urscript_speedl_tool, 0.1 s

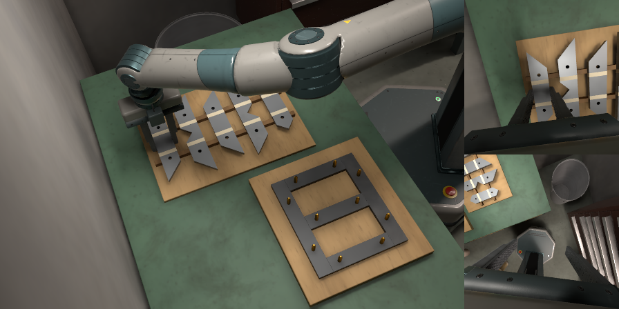R 214 705 1075, 0 100 0, 12 0 99, 128. L -235 964 657, 0 100 0, 93 0 37, 43. Base. Camera 998, -6 84 53, 100 7 0

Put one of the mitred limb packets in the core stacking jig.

speedl(in_tool([0.000, 0.000, 0.000, 0.00, 0.00, 0.00]), a=5) # right
rq_move(0) # right
speedl(in_tool([0.000, -0.002, -0.050, 0.00, 0.00, 0.00]), a=5) # left
rq_move(189) # left
set_base([0.000, 0.000, 0.00])
